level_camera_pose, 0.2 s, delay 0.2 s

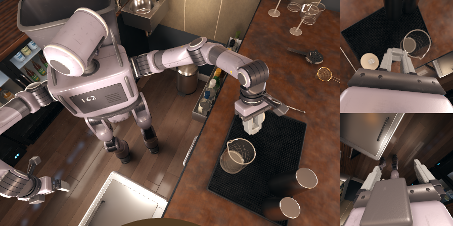R -478 786 90, 0 100 0, -95 0 -32, 94. L 251 603 267, 24 92 -32, -89 7 -45, 26. Camera 1924, -3 88 47, 100 4 0
R381697272500600500405500468094 L563651317524592468411507455026

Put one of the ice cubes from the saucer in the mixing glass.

L553651301528588462420500440017
